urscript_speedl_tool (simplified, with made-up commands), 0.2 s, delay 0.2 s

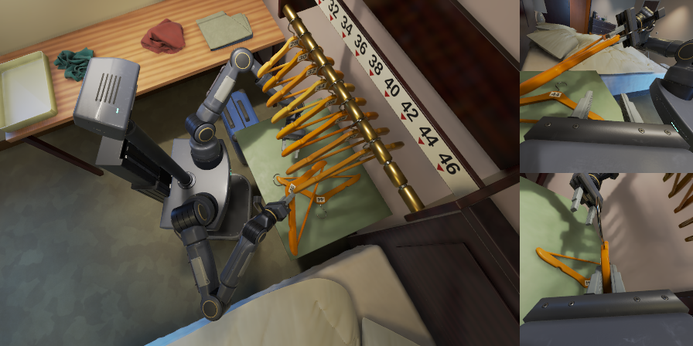R 83 981 232, 63 36 68, 58 -81 -11, 14. L 94 1041 435, -12 29 -95, -98 -17 7, 50. Base. Camera 1966, -4 95 32, 100 4 0

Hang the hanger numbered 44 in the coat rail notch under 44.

right: speedl(in_tool([-0.072, 0.213, -0.043, -0.14, -0.18, 0.68]), a=5)
right: rq_move(255)
left: speedl(in_tool([-0.022, -0.041, 0.127, 0.62, -0.22, -0.16]), a=5)
left: rq_move(139)
set_base([0.000, 0.000, 0.00])
